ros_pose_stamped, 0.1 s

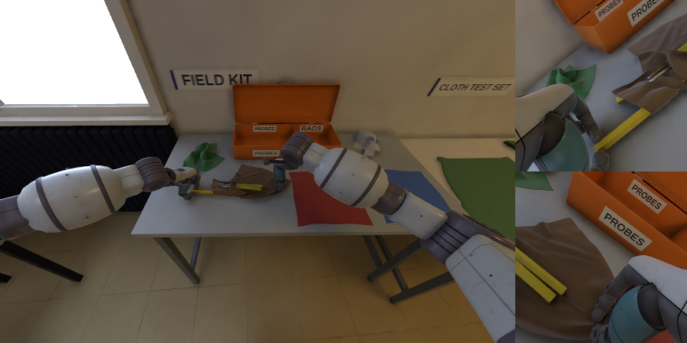R 712 -95 843, -24 -1 -97, 97 9 -24, 6, tips 21 45 153, 30 71 155, 6 71 154. L 695 278 819, -1 0 -100, -98 21 1, 3, tips 25 -41 134, 27 -72 135, 9 -56 78. Base. Head 0 45. Camera 195 0 1448, 71 0 -71, 0 -100 0
right_pose: {position: {x: 0.7123, y: -0.0950, z: 0.8431}, orientation: {x: -0.669, y: -0.733, z: 0.086, w: 0.084}}
right_gripper: {position: 0.0055}
right_thumb: {thumb_x: 0.0212, thumb_y: 0.0450, thumb_z: 0.1529}
right_index: {index_x: 0.0298, index_y: 0.0711, index_z: 0.1547}
right_middle: {middle_x: 0.0058, middle_y: 0.0709, middle_z: 0.1544}
left_pose: {position: {x: 0.6953, y: 0.2781, z: 0.8194}, orientation: {x: 0.630, y: -0.777, z: -0.001, w: 0.002}}
left_gripper: {position: 0.0027}
left_thumb: {thumb_x: 0.0250, thumb_y: -0.0408, thumb_z: 0.1336}
left_index: {index_x: 0.0274, index_y: -0.0720, index_z: 0.1353}
left_middle: {middle_x: 0.0087, middle_y: -0.0559, middle_z: 0.0784}
base: {forward: 0.0000, left: 0.0000, turn_left: 0.000}
head: {pan: 0.001, tilt: 0.786}

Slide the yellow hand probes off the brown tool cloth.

right_pose: {position: {x: 0.7124, y: -0.0959, z: 0.8401}, orientation: {x: -0.670, y: -0.733, z: 0.088, w: 0.084}}
right_gripper: {position: 0.0080}
right_thumb: {thumb_x: 0.0209, thumb_y: 0.0447, thumb_z: 0.1537}
right_index: {index_x: 0.0299, index_y: 0.0758, index_z: 0.1564}
right_middle: {middle_x: 0.0058, middle_y: 0.0711, middle_z: 0.1551}
left_pose: {position: {x: 0.6962, y: 0.2846, z: 0.8196}, orientation: {x: 0.629, y: -0.777, z: -0.001, w: 0.003}}
left_gripper: {position: 0.0000}
left_thumb: {thumb_x: 0.0245, thumb_y: -0.0444, thumb_z: 0.1321}
left_index: {index_x: 0.0282, index_y: -0.0672, index_z: 0.1330}
left_middle: {middle_x: 0.0087, middle_y: -0.0560, middle_z: 0.0787}
base: {forward: -0.0001, left: 0.0000, turn_left: 0.000}
